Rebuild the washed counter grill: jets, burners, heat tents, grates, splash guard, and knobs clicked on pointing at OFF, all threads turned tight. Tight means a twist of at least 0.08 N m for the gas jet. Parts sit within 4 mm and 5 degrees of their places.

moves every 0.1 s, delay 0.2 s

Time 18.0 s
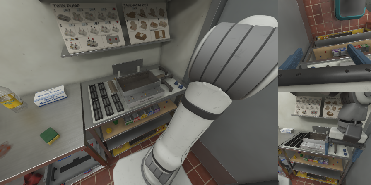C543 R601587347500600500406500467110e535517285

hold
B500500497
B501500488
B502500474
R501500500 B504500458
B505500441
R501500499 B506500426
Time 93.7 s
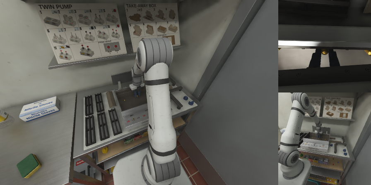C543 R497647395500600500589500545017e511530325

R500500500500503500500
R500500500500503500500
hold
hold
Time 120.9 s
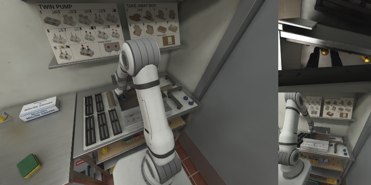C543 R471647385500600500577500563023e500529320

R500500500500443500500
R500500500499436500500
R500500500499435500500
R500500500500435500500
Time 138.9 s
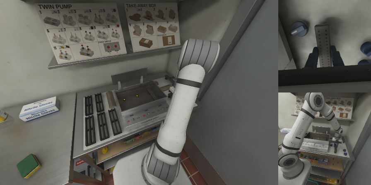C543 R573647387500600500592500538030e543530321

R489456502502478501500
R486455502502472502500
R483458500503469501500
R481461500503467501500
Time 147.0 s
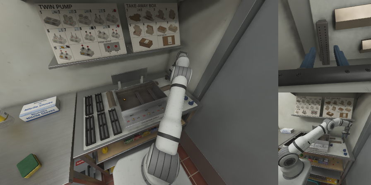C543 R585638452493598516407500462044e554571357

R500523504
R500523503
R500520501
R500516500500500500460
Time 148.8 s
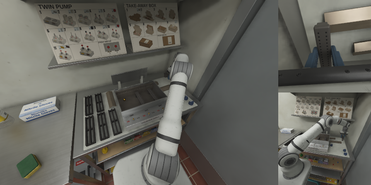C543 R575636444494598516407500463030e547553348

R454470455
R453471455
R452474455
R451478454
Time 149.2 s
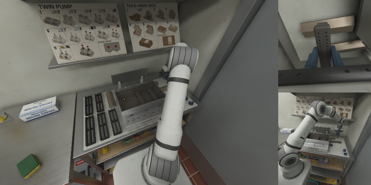C543 R559625429493598517407500464030e539538335

R451484454
R450489453501500500500
R449494454
R448498453
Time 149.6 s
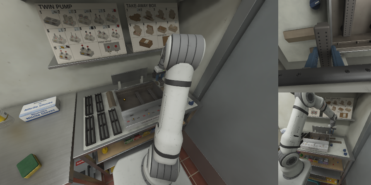C543 R537617409493598517407500464030e527523312

R447502455
R447505456
R446509458
R446514459499500501500
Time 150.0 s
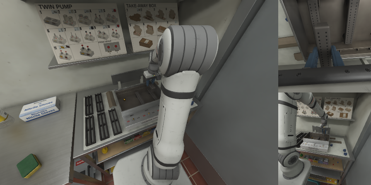C543 R516617391494598518407501464030e521518296

R445519463
R447523468499499500500
R452525474
R460525480
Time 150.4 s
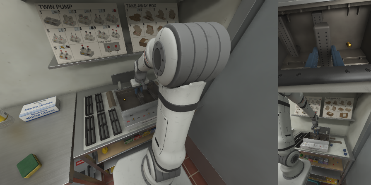C543 R494624375494598517407500464030e517517290

R470521486
R479515491
R489508496
hold
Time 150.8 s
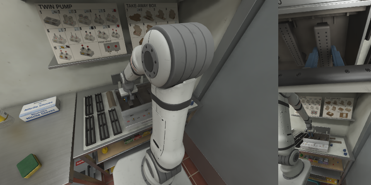C543 R480634368494598516407500463030e512518293

hold
R500498500
hold
R500499499
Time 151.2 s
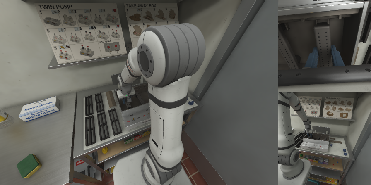C543 R478635367494599516407500463030e512518294

R501502498
R501504498
R500506499
R500506500
R500505500
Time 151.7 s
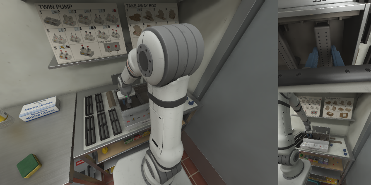C543 R478637367494599516407500463030e511518295

R500503500
R500502501
R500503501
R500504501
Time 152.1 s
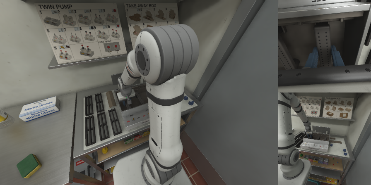C543 R478639367494599516407500463030e511518296

R500506499
R500507499
R500505499
hold
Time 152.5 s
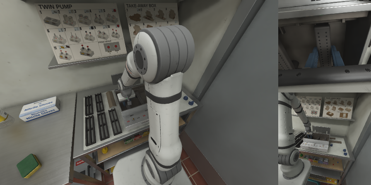C543 R478642367494599516407500463030e510519298

hold
R500500500500500500510
R500501500500500500508
hold
hold
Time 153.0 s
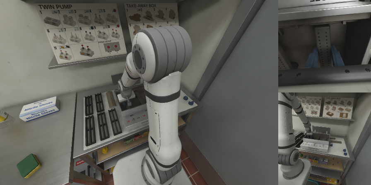C543 R478643367494599516407500463035e509519299

R501498500
R501489499
R502480499500501500500
R506474502499503501500
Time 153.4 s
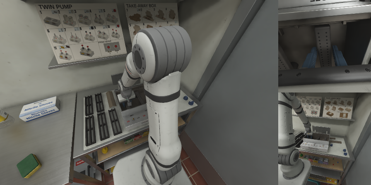C543 R478642367494599516407500463038e510519298

R513475507499506501532
R522478515498510501500
R531481520498514501500
R538483526498518502500
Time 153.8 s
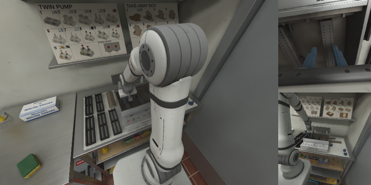C543 R483632370494599515404498470047e514517293

R542485529498520502500
R544488531497521502500
R544490531497522502500
R545492531497522502500
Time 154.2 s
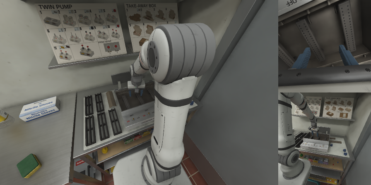C543 R497627379494599514400495493070e516518295

R545492531498522501500
R544493531498522501500
R544494531498522501500
R544496531497522501500
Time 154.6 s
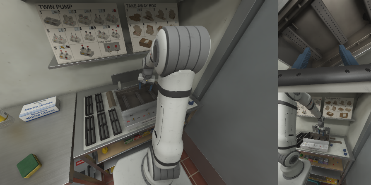C543 R517623392495599511404492527070e521520305

R544498531497522501500
R543502532498522501500
R541506531498522501500
R537513530497522500500
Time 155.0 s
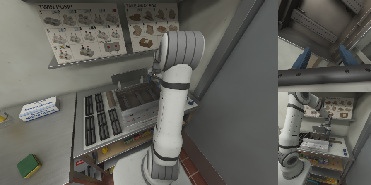C543 R535622405496600508417492555070e527525317

R533521528497522500500
R528530526497521499500
R523535524497520499500
R517536521497518499500
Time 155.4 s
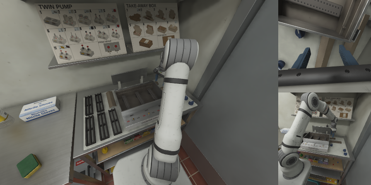C543 R548630416497600505438495578070e533534330

R513532518497515499500
R510525512498511499500
R507518508499507499500
R504509504500504499500
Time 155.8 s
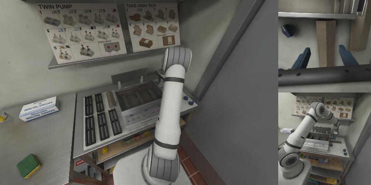C543 R554643423499600500456499590070e536544342

hold
R500500500
hold
hold
R500507500
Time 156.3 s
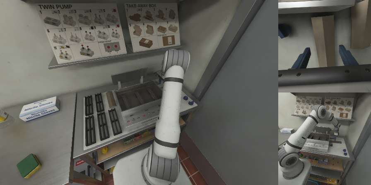C543 R556645424500600500459500591070e537545344

R499515500
R499522500
R499521500
R500518500
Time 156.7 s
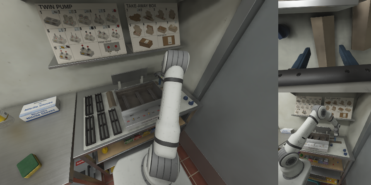C543 R555649424500600500459500591070e537547345

R500514500
R500508500
R500503500500500500460
R500501500500500500460
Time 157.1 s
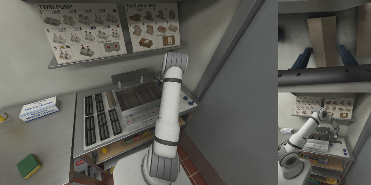C543 R555656424500600500459500591070e538550347

R500500500500500500460
R500500500500500500460
R500500500500500500490
R500500500500500500490
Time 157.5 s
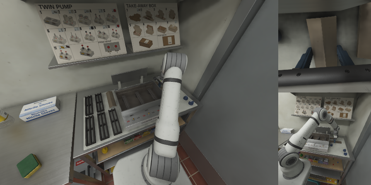C543 R555656424500600500459500591058e538550347

R500498499500499500490
R501491499
R503481499500498500500
R507468499500494501500
R510459497499488501500
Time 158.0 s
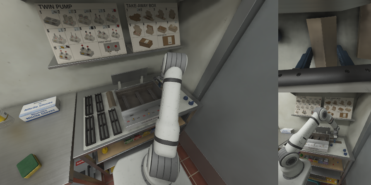C543 R555655424500600500458500591058e538549346

R511454493499481502500
R509452489499477502500
R504454484499474503500
R498458480499472503500
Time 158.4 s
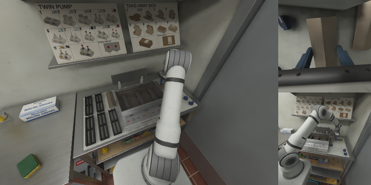C543 R559640422497600498441500581058e539543340

R489467477500471502500
R482473474502471501500
R475481471502471501500
R472486468503470500500
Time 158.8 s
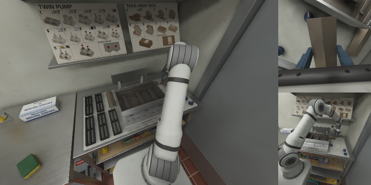C543 R557625414495600497415497553058e536534331

R470492468503470499500
R468495467503470499500
R468501468502471499500
R470506469502472498500
